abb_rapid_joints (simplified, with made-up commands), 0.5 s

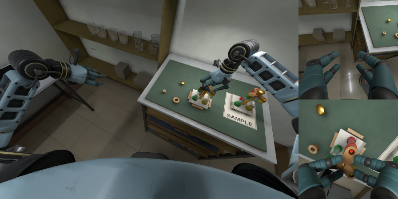R joints 63 59 -57 98 -99 100 -60, 485 -301 123, -1 6 -100, 8 -100 -6, 20, tips 18 -18 109, 19 18 109, -19 19 109, -19 -18 109. L joints -2 61 16 133 -107 78 -87, 461 277 203, 58 -34 -75, -50 -86 0, 43, tips 19 29 131, 19 -30 131, -19 -29 131, -19 29 131. Torso joints 725. Base. Camera 123 5 552, 54 3 -84, 6 -100 0
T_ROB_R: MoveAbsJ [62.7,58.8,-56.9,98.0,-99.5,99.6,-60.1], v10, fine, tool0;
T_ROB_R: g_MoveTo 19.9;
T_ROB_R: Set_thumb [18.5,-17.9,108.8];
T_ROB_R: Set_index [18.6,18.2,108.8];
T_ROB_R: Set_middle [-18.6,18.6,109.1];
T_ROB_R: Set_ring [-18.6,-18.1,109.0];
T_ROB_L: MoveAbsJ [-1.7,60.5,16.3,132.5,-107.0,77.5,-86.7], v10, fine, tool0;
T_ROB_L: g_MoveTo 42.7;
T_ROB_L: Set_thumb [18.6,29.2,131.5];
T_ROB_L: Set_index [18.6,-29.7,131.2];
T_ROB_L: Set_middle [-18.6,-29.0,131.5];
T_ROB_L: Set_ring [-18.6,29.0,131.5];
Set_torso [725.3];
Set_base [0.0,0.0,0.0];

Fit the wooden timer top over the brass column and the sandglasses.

T_ROB_R: MoveAbsJ [62.4,58.8,-57.0,98.0,-99.6,99.2,-60.1], v10, fine, tool0;
T_ROB_R: g_MoveTo 5.3;
T_ROB_R: Set_thumb [18.5,-16.9,107.7];
T_ROB_R: Set_index [18.6,17.2,107.8];
T_ROB_R: Set_middle [-18.6,17.6,108.1];
T_ROB_R: Set_ring [-18.6,-17.1,108.0];
T_ROB_L: MoveAbsJ [-1.7,60.5,16.2,132.5,-107.0,77.5,-86.7], v10, fine, tool0;
T_ROB_L: g_MoveTo 42.3;
T_ROB_L: Set_thumb [18.6,29.8,131.4];
T_ROB_L: Set_index [18.6,-29.5,131.2];
T_ROB_L: Set_middle [-18.6,-29.1,131.4];
T_ROB_L: Set_ring [-18.6,29.0,131.4];
Set_base [-0.1,0.0,0.0];
